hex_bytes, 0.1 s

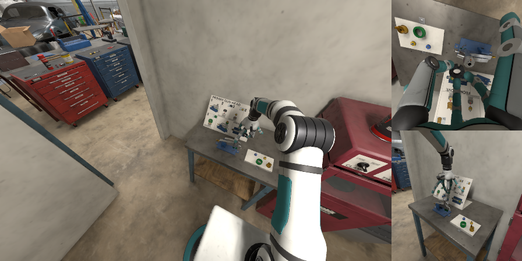R 343 683 581, 0 100 1, -36 0 93, 30, tips 0 -22 146, 104 -34 136, 14 19 146, -14 19 146, -104 -34 136. Base. Camera 922, 0 74 67, 100 0 0

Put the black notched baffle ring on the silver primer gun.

84188B81B8077F97CCE79800800800800800800800800800800800800800800800800800800
